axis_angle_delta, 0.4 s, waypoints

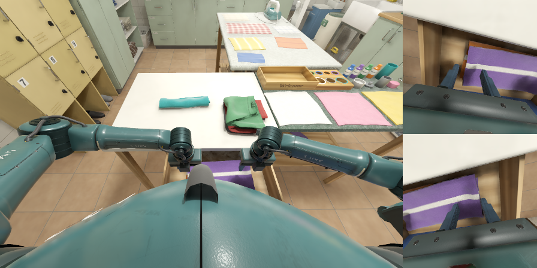R 367 -190 782, 4 4 -100, 1 -100 -4, 50. L 363 51 785, 5 -4 -100, 0 -100 4, 50. Base. Head 0 52. Camera 105 0 1335, 62 0 -78, 0 -100 0

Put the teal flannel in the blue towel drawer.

right position: 0.6 0.0 9.2; rotation: 0.95 -0.01 -0.31 1.1
left position: 0.6 0.1 9.2; rotation: -0.86 -0.10 0.49 1.0
base: 0.0 0.0 0.0
